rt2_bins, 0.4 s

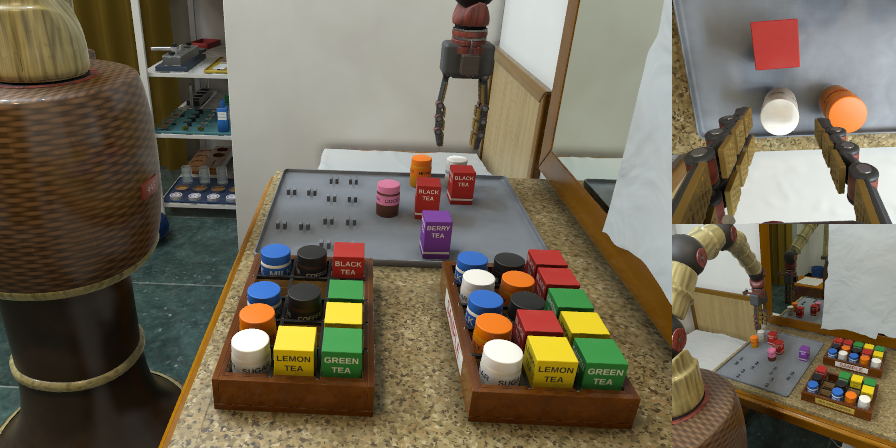R 739 247 112, 0 0 -100, -99 -10 0, 55. Base. Camera 658 -889 459, -12 89 -44, 99 15 2

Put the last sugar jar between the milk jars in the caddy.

0 129 127 123 128 128 128 148 128 128 128
